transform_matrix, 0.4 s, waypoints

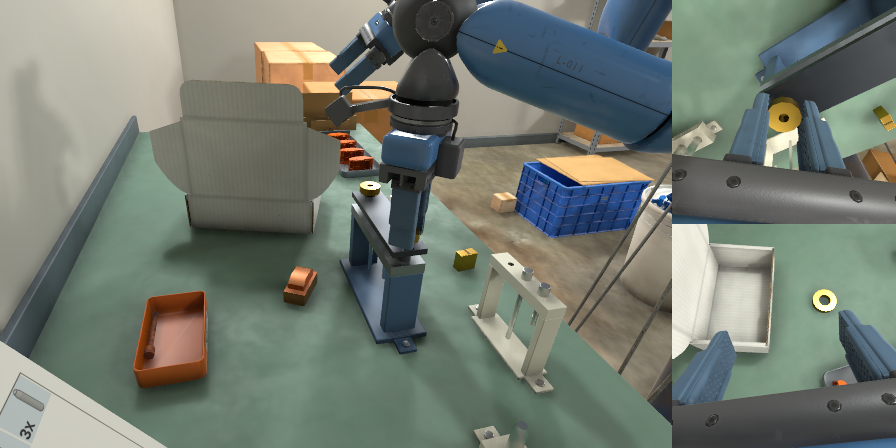R 608 -299 252, 72 -6 -69, 8 -98 17, 94. L 542 110 152, 0 0 -100, -47 -88 0, 29. Base. Camera 646 540 399, -4 -87 -49, -100 3 3
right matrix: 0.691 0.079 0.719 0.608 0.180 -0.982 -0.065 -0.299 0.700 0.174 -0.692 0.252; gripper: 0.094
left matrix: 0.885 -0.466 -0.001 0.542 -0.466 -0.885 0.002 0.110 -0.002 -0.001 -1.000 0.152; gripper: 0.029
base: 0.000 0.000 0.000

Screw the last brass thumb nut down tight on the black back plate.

right matrix: 0.691 0.079 0.719 0.608 0.180 -0.982 -0.065 -0.298 0.700 0.174 -0.692 0.252
left matrix: 0.834 -0.552 -0.001 0.542 -0.552 -0.834 0.001 0.110 -0.001 0.000 -1.000 0.152; gripper: 0.023
